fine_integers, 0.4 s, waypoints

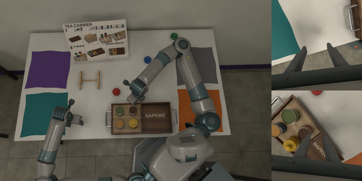R 433 -62 159, -1 1 -100, 8 -100 -1, 41. L 570 315 158, 0 0 -100, -74 -67 0, 67. Base. Camera 170 171 1417, 24 -20 -95, -64 -77 0
43321,-6236,15872,-31301,-1296,124,4061,56956,31490,15809,28684,-12788,32,6726,0,0,0

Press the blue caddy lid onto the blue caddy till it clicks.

53413,-19261,14565,-31364,-1283,50,4062,56963,31474,15796,28693,-12793,28,6726,-3,3,0
